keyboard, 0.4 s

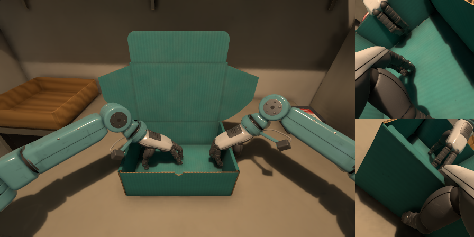R 145 423 357, -1 100 1, -100 -1 2, 5, tips 16 35 123, 21 54 125, 4 55 124. L -51 437 361, 1 100 2, -98 2 -22, 95, tips 15 4 123, 22 -106 124, 3 -107 126. Base. Head 0 36. Camera 453, 0 58 82, 100 0 0

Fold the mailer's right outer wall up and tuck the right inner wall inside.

R> f7 s1 x4 thumb 0 -1 0 L> middle 1 1 -1
